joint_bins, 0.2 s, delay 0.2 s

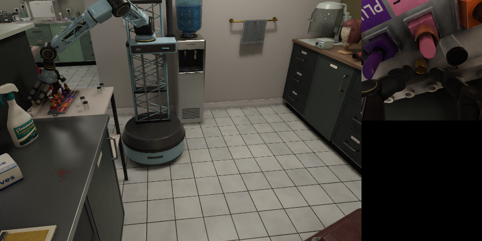R joints 11 65 -53 89 -129 -44 128, 579 -589 899, -6 -25 -97, 90 -43 5, 27, tips 0 -26 176, 30 125 157, 0 24 178, -30 124 157. Torso joints 562. Base. Camera 2019 53 1486, -86 9 -50, 12 99 -2

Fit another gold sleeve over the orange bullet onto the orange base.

128 129 129 127 129 129 128 32 128 130 128 128 128 128 128 126 128 128 128 128 128 128 128 128
